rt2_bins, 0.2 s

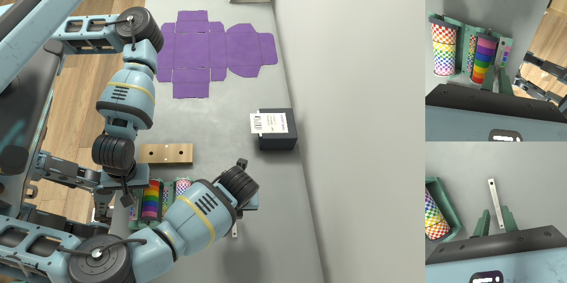R 627 -148 51, 0 10 -99, 100 1 0, 28. L 359 -116 93, 1 -8 -100, -100 -5 0, 12. Base. Camera 574 -431 882, 0 52 -85, 100 -1 -1

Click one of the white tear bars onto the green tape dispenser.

0 128 128 128 128 128 128 189 125 126 125 127 128 121 255 128 128 128
